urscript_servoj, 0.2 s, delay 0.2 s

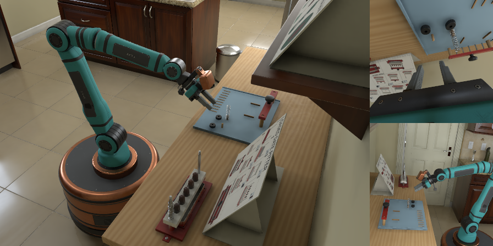R joints -23 -21 124 -12 25 14, 577 203 136, 76 24 -60, -30 95 -1, 40. Base. Camera 1278 -783 948, -52 60 -61, 75 66 1
servoj([-0.4078, -0.3616, 2.1620, -0.2028, 0.4282, 0.2389])
rq_move(162)
set_base([0.000, 0.000, 0.0000])

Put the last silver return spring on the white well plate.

servoj([-0.5918, -0.2913, 2.1693, -0.5240, 0.3847, 0.6339])
set_base([0.000, 0.000, 0.0002])
